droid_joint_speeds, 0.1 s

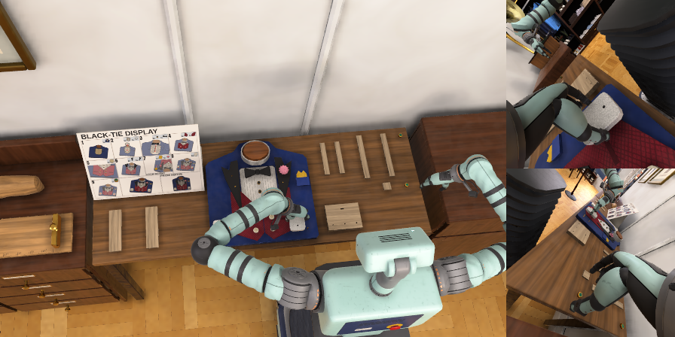R joints 21 77 -10 106 137 -91 -28, 400 -338 999, -1 0 -100, 21 98 0, 40, tips 13 3 104, 12 76 105, 6 36 63. L joints 49 72 -57 124 114 -60 -23, 350 157 929, -1 -2 -100, 3 100 -2, 35, tips 13 -6 105, 13 -71 106, 6 -37 53. Torso joints 280. Base. Camera -231 443 2761, 40 -7 -91, -11 -99 3

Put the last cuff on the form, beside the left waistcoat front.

[0.00, 0.00, 0.00, 0.00, 0.00, 0.00, 0.00, 0.50, 0.000, 0.000, 0.000, 0.000, 0.000, 0.000, 0.000, 0.000, 0.000, 0.09, -0.25, -0.11, -0.01, -0.29, 0.01, 0.30, 0.75, 0.000, 0.000, 0.000, 0.000, 0.000, 0.000, 0.000, 0.000, 0.000, 0.000, 0.000, 0.000, 0.00]
